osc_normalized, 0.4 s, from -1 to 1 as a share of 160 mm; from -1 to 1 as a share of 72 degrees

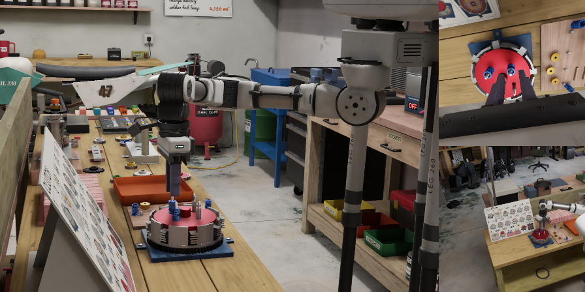R 736 -3 123, 0 0 -100, -13 -99 0, 26. Base. Camera 1221 1221 511, -43 -88 -22, -90 43 2

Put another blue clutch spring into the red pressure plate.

[-0.301, -0.290, -0.009, -0.002, 0.000, 0.112, 0.45, 0.000, 0.000, 0.000]
